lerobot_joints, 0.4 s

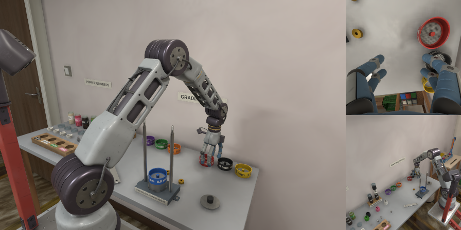R joints 17 37 95 0 48 -9, 838 -172 95, -1 0 -100, 99 -14 -1, 82, tips 19 -49 147, 18 49 147, -18 49 147, -18 -49 147. Torso joints 430. Base. Camera 6 -414 599, 83 46 -32, 49 -87 3
{"j1.pos": 17.0, "j2.pos": 37.4, "j3.pos": 95.2, "j4.pos": 0.1, "j5.pos": 47.9, "j6.pos": -8.8, "grip.pos": 65, "thumb_x.pos": 18.8, "thumb_y.pos": -48.7, "thumb_z.pos": 146.6, "index_x.pos": 18.4, "index_y.pos": 49.1, "index_z.pos": 146.6, "middle_x.pos": -18.4, "middle_y.pos": 48.8, "middle_z.pos": 146.6, "ring_x.pos": -18.4, "ring_y.pos": -48.8, "ring_z.pos": 146.8, "t1.pos": 429.7, "forward.pos": 0.0, "left.pos": 0.0, "turn_left.pos": 0.0}

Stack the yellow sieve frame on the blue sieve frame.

{"j1.pos": 22.3, "j2.pos": 47.6, "j3.pos": 76.9, "j4.pos": 0.2, "j5.pos": 55.5, "j6.pos": -16.4, "grip.pos": 65, "thumb_x.pos": 18.8, "thumb_y.pos": -48.7, "thumb_z.pos": 146.6, "index_x.pos": 18.4, "index_y.pos": 48.8, "index_z.pos": 146.6, "middle_x.pos": -18.4, "middle_y.pos": 49.6, "middle_z.pos": 146.5, "ring_x.pos": -18.4, "ring_y.pos": -49.8, "ring_z.pos": 146.7, "t1.pos": 429.7, "forward.pos": 0.0, "left.pos": 0.2, "turn_left.pos": 0.0}
